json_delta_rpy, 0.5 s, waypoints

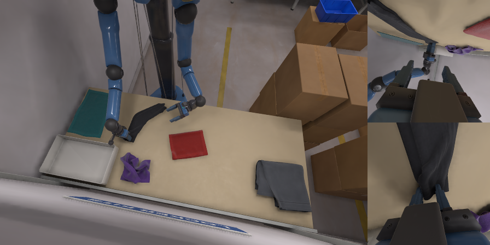R 623 -99 15, 0 12 -99, 8 99 12, 34. L 444 182 130, 45 -83 -34, 88 48 0, 75. Base. Camera 955 367 1186, -41 -7 -91, -18 98 0

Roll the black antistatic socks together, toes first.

{"right": {"position": {"x": -1.1, "y": 6.6, "z": -2.3}, "rotation": {"roll": 3.7, "pitch": 0.0, "yaw": -0.1}, "grip": 0.20}, "left": {"position": {"x": 0.5, "y": -0.1, "z": -0.3}}, "base": {"forward": -0.1, "left": 0.4, "turn_left": 0.0}}
